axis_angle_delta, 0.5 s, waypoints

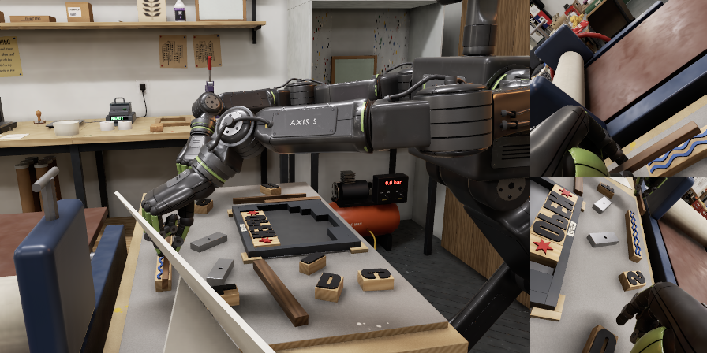R 617 -186 63, 0 0 -100, 39 92 0, 34, tips 15 13 124, 15 80 125, 6 44 74, -10 40 66, -21 39 60. L 694 218 91, 11 0 -99, -99 -4 -11, 0, tips 14 -36 125, 16 -55 126, 6 -43 67, -9 -41 60, -21 -40 54. Base. Camera 656 906 386, -17 -95 -26, -98 18 -2

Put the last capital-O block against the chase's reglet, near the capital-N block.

right position: 0.0 0.0 0.0; gripper: 3.3; thumb: 0.1 0.0 0.0; index: 0.0 0.0 0.0; middle: 0.0 0.0 -0.1; little: 0.0 0.0 0.0
left position: -10.6 -9.3 0.2; rotation: -0.06 0.23 0.97 4.8; thumb: 0.1 -0.8 -0.3; index: 0.1 0.7 -0.3; middle: 0.0 0.0 0.1; ring: 0.0 0.0 0.0; little: 0.0 0.0 0.0
base: 0.0 0.0 0.0
